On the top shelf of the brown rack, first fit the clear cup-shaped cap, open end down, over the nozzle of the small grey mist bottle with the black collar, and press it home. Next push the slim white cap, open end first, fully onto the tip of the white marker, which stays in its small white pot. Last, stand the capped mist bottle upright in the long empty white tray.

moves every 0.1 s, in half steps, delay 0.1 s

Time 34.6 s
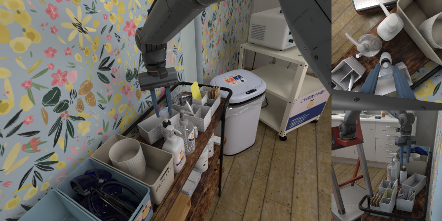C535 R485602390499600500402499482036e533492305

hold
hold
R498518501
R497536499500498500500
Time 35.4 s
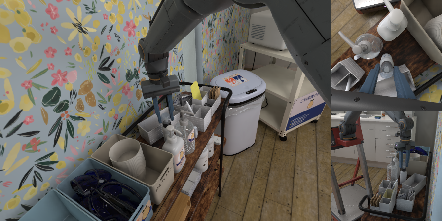C535 R485610390500600500402500481038e532495307

R500524500
R500524500
R501532497
R501540497
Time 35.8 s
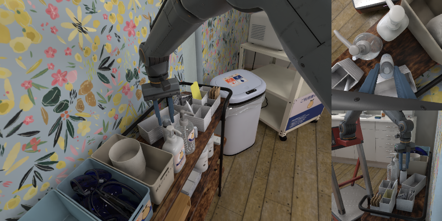C535 R484613390500600500402500481039e531496308

R501542497
hold
hold
R503526496
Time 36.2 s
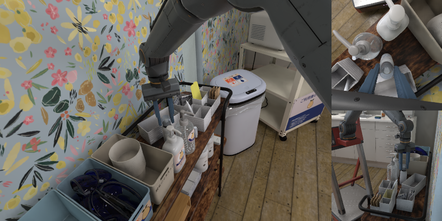C535 R484613390499600501402500481039e531496308

R501512497
R501500497
R500490500
R500488500
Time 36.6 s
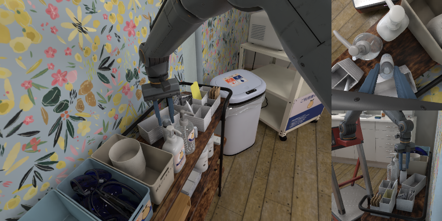C535 R484613390500600500402500481039e531496308

R500492500
hold
hold
R500504500
R500508500500500500513
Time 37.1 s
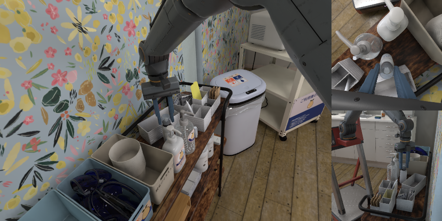C535 R484611390500600500402500481039e531495308

R500508500
hold
hold
R500496500500502500500
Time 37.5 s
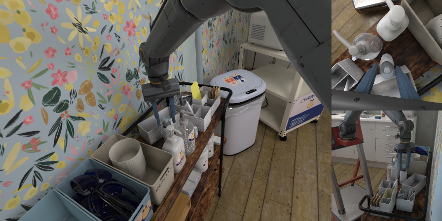C535 R484613390500600500402500481052e531496308

R500482500500508500500
R501464502500518500500
R508452507500526500500
R517452516500532500493
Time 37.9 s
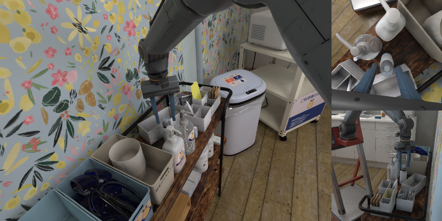C535 R484609390500600500401500488052e532495307

R535472527500536500500
R553498536499536498487
R565510533499536498500
R569512520500538500482
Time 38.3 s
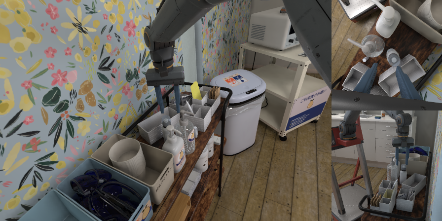C535 R492603396500600500401500514052e536494308

R573512505500538500500
R571516494502536499497
R560536489502528499500
R542556489500518500500
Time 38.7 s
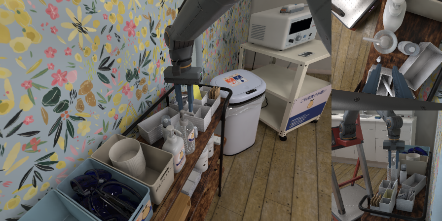C535 R507606398500600500409500541031e542492309

R522560495
R508548498
R499528498
hold
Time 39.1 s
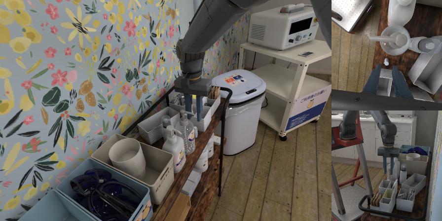C535 R513617396500600500412500548031e544493311

hold
R500498500500502500500
hold
hold
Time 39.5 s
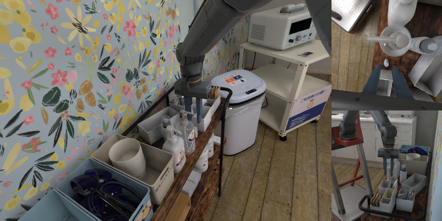C535 R513619396500600500413500549031e544494312

R501510502500506500500
R501522502500514500500
R503532501500520500500
R502536499500524500500
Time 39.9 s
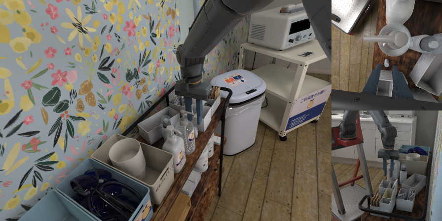C535 R513621396500600500415500553031e543495313

R502542499500518500500
R500546500
R500544500
R500540500
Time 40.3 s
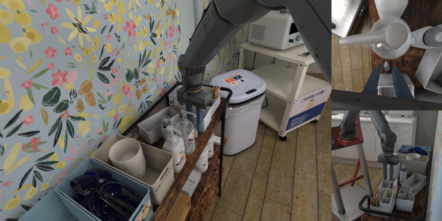C535 R513630396500600500422500563031e542498316

R500522500
hold
hold
R500500500500500500479
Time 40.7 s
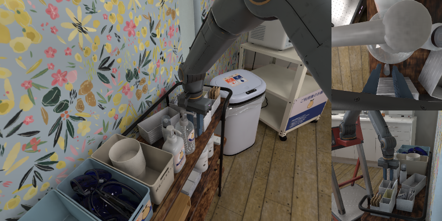C535 R513635396500600500422500563031e542501318

hold
hold
hold
hold
hold
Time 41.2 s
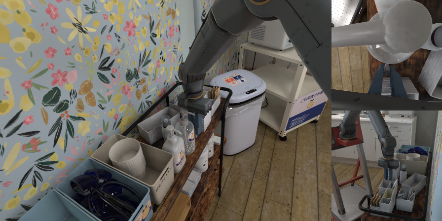C535 R513635396500600500422500563016e542501318

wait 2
R501476502
R498448505
R496422514499500498500
R494408523498500496500
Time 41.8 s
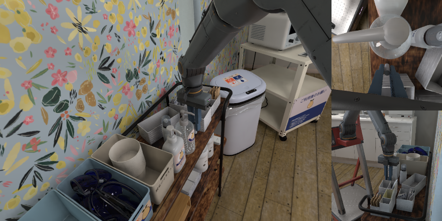C535 R513625398500600500422500563016e543497315

R494400531498500496500
R491400539496500497500
R487410552495500496500
R485426569
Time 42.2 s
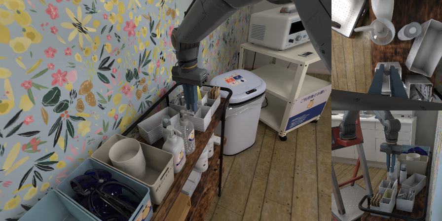C535 R511606405502600498422503563016e543496314

R481452585498500496500
R482474591498500496500
R484492576
R488498554
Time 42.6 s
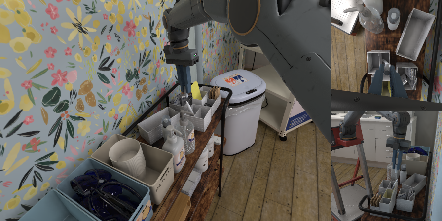C535 R507596422505600496422507563016e539511325

R494502528
R498504510
R501500502500500500500
hold
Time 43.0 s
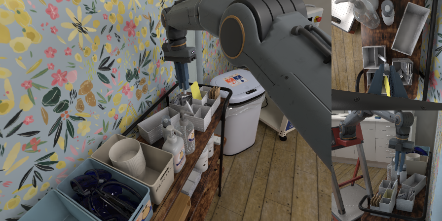C535 R506596427505600496422506563016e538522331

hold
R500518496
R499536489499500498500
R502536490
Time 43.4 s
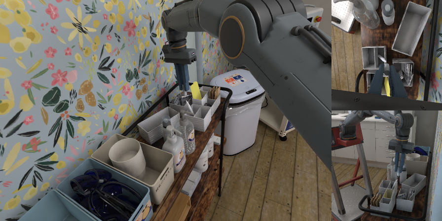C535 R506599427505600496422507563016e538522331

R503528494502500499500
R506522494
R510518493
R521510489
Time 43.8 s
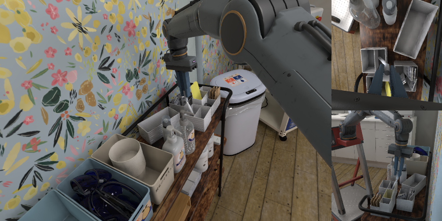C535 R508606425506600496422507563016e538519329

R532502483
R534498482
R530502484
R519510488
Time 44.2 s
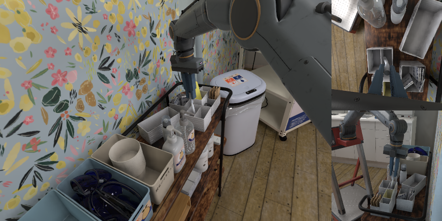C535 R514606421506600496422507563016e541512326

R506518494
R501524497
R501526497
R501532497
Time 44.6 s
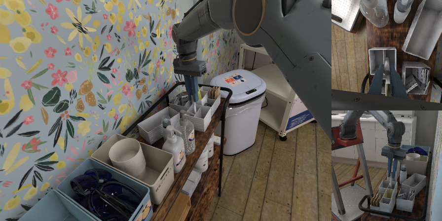C535 R515609421506600497422507563016e542512326

R501540497
R503538496
hold
R503528496
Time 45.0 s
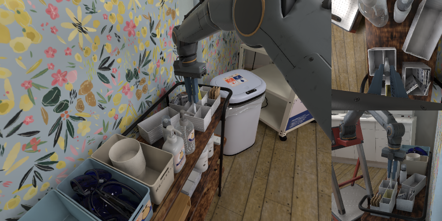C535 R515611421506600497422506563017e542512327

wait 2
R501518497
R502508499
R502498499
R502490499
R500490500
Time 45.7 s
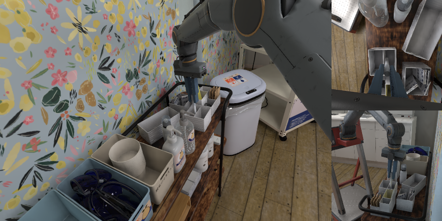C535 R515610421506600496422507563016e542512327

hold
hold
hold
R489500492502500499500
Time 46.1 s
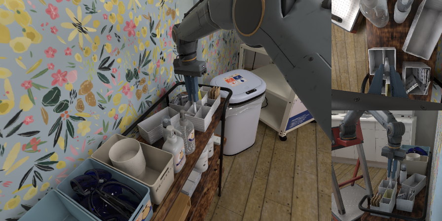C535 R515609421506600496422507563016e542512327

R475502482504500498500
R465504476505500497500
R464506474505500497500
R467504477505500497500
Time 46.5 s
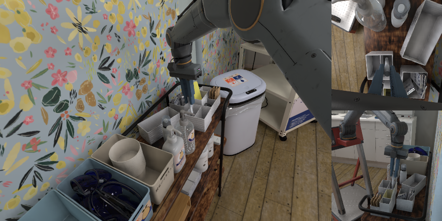C535 R510610417507600499423506563016e539509324

R475504482505500497520
R485502490
hold
hold
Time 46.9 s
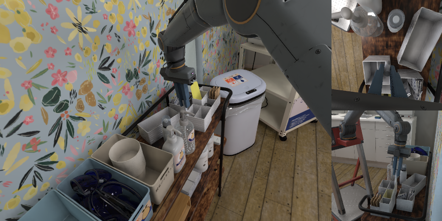C535 R505610414509600502423506563020e536506320

hold
hold
R500496500
R500476500
R496456497500498500500
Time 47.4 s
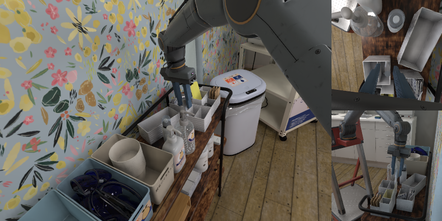C535 R505610414509600502423506563036e537506320

R489448492501490502500
R484454486498482501505
R482468483498474501500
R481486481498468501508
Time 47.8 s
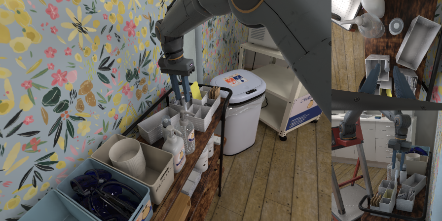C535 R503600411508600502417505555036e537501316

R479492477497464504500
R478498475496464502504
R478498475498464501500
R477500474498464501503
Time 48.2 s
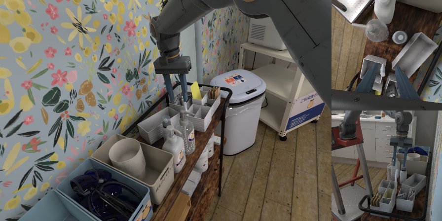C535 R499598407506600502406505534048e536499313

R476500472497466504500
R473502471497466504504
R478502475496464502500
R482504478496464502503
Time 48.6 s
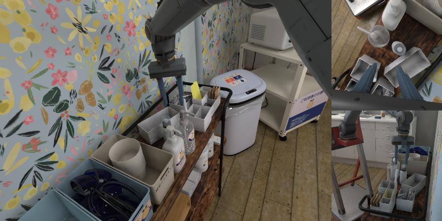C535 R493598401504600503400504508055e535495310

R483504480498464501500
R482504478499464503503
R483506480497466504500
R484504479496466502503
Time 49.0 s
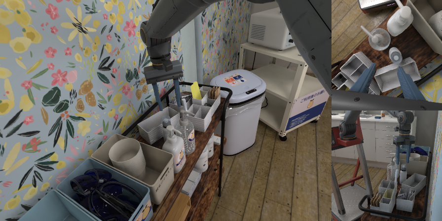C535 R489599396502600502402503481061e534494307

R480506479498466501500
R482506478499468503500
R486506482498474501500
R490502489498482501500
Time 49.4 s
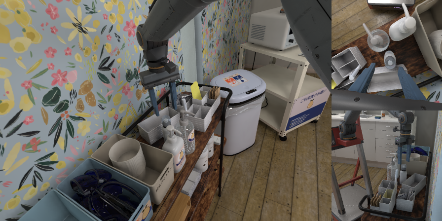C535 R485601392500600501410501457064e533493305

R493502495
R499500498500498500503
hold
hold
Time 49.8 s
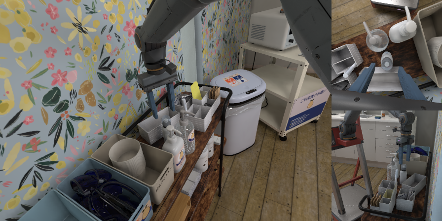C535 R484601390500600500414500449064e532492305

hold
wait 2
R499516498
R500536496
R500556496
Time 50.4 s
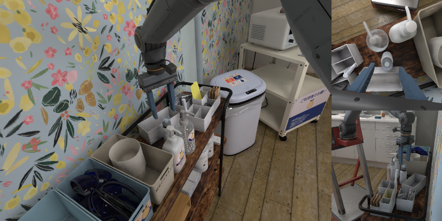C535 R484602390500600500414500449067e532493305

R499566498
R500566500
R502556499
R500544500
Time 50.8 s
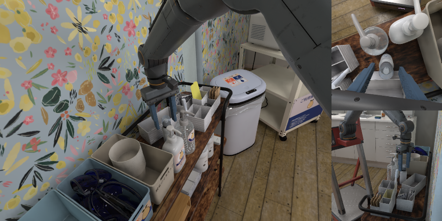C535 R484617390500600500414500449067e530498309

R500534500
R499520498
hold
hold
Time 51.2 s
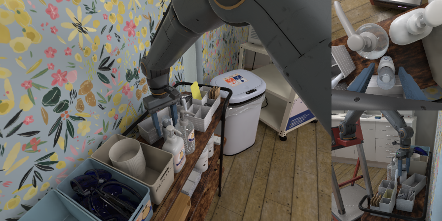C535 R484623390500600500414500449067e529500311

R500498500500500500471
hold
hold
hold
hold
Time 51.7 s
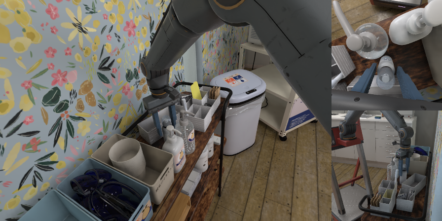C535 R484623389500600500414500449047e529499311

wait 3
R501478502500500500490
R501452502
R497422504
R494408510
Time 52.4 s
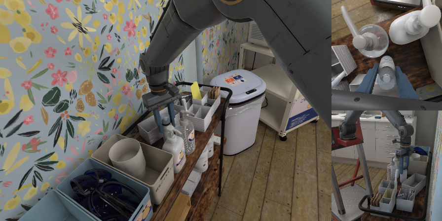C535 R484616390500600500414500449045e530496308

R480412531
R466434556
R457468573
R452494577
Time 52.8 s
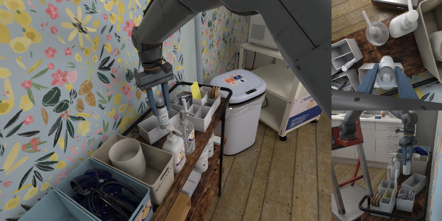C535 R479599398501600500414500449045e528502313

R459508564501500502500
R471506544
R485500524
hold
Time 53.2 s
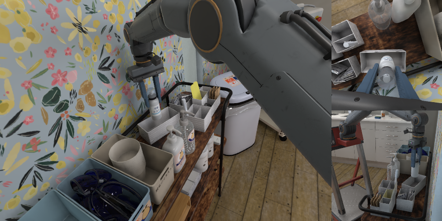C535 R471600410500600500414500449045e523515320

R501498502
hold
hold
hold
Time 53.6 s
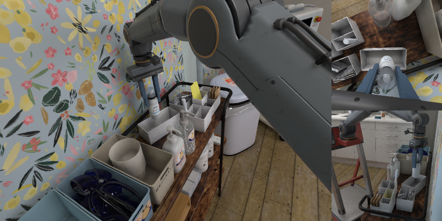C535 R471601411500600500414500449045e523515320

R500520500
R500544500
R500566500
R500572500
R500562500
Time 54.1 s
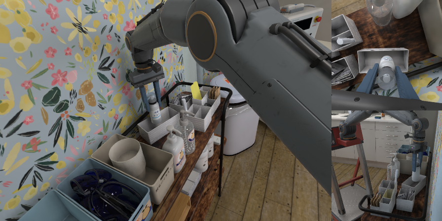C535 R471609411500600500414500449045e523517321

R499544498
R499532498
R500526500
R502514499
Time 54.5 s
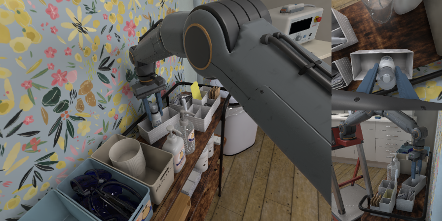C535 R471621411500600500414500449045e521521323

hold
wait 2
R500502500500500500523
hold
hold
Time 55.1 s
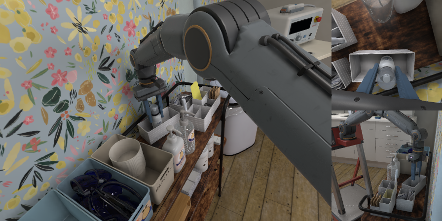C535 R471622411500600500414500449045e521521323

hold
hold
hold
R500488500
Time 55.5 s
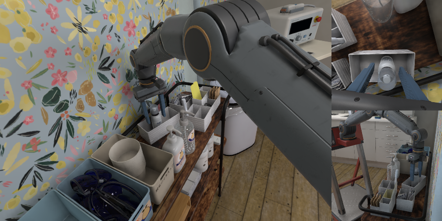C535 R471622411500600500414500449068e521521323

R500468500
R498444501
R500426500
R500414500
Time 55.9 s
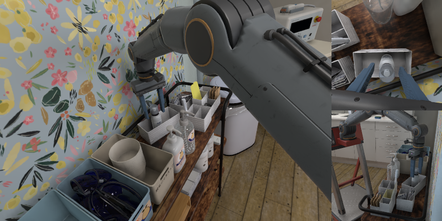C535 R471614411500600500414500449068e522519322

R501410502
R500426500
R500444500
R500466500
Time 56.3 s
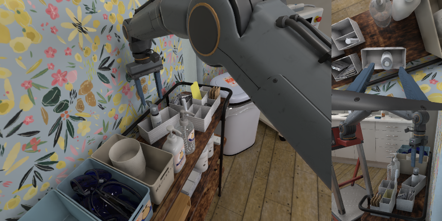C535 R471596411500600501414500449068e523514320

R500486500
hold
hold
hold
